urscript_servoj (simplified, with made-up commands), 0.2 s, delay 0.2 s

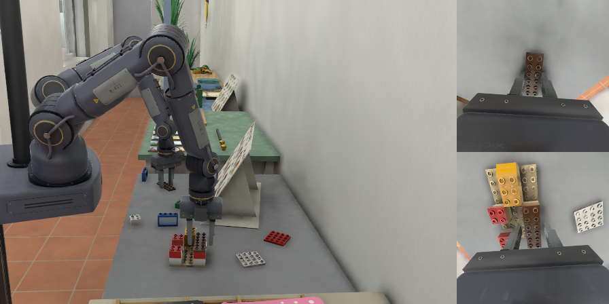R joints 25 46 1 111 -54 24 -42, 397 -330 56, 0 -1 -100, 92 -40 0, 46. L joints 9 61 0 99 -51 25 -36, 459 214 13, 0 0 -100, -97 -25 0, 31. Torso joints 589. Base. Camera 16 -1290 619, 41 87 -29, 91 -41 4
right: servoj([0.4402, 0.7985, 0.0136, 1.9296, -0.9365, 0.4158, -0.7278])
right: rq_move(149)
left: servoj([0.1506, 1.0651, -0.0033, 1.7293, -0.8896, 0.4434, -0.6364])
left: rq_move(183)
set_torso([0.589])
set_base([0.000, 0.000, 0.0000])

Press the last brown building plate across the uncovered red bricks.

right: servoj([0.4436, 0.7724, 0.0293, 1.9400, -0.9220, 0.4350, -0.7402])
left: servoj([0.1502, 1.0430, 0.0101, 1.7384, -0.8829, 0.4632, -0.6496])
left: rq_move(255)
set_base([0.000, 0.000, 0.0003])
